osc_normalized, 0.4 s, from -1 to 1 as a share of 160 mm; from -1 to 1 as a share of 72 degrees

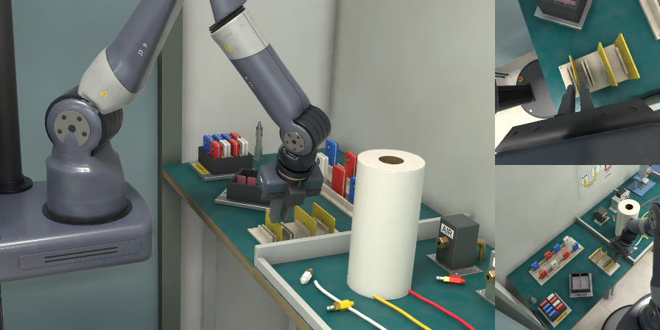R 398 -117 59, 4 45 -89, 100 -9 0, 12. Base. Camera -234 -1405 677, 38 86 -34, 92 -39 3

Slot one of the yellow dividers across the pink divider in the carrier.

[0.002, 0.036, -0.117, 0.001, 0.000, -0.012, 0.79, 0.000, 0.000, 0.000]
